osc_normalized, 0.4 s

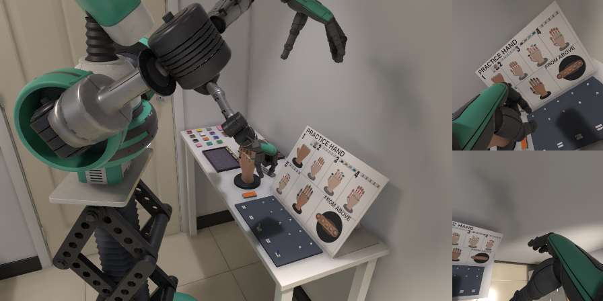R 492 14 630, 0 0 -100, 100 0 0, 96, tips 15 -12 123, 21 106 124, 4 106 125, -13 107 122, -28 104 102. L 425 172 209, 4 3 -100, -88 -47 -5, 5, tips 15 -32 125, 16 -62 125, 6 -43 74, -10 -40 66, -21 -39 59. Base. Camera 336 -772 792, -4 88 -47, 100 5 1

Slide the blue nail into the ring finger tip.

[0.000, 0.000, 0.000, 0.000, 0.000, 0.000, -1.00, 0.000, 0.000, 0.000, 0.000, 0.000, 0.000, 0.000, 0.000, 0.000, 0.000, 0.000, 0.000, 0.000, 0.000, 0.000, 0.133, -0.516, -0.277, -0.027, 0.035, -0.044, 0.90, 0.000, 0.000, 0.000, 0.000, 0.000, 0.000, 0.000, 0.000, 0.000, 0.000, 0.000, 0.000, 0.000, 0.000, 0.000, 0.000, 0.000, 0.000]
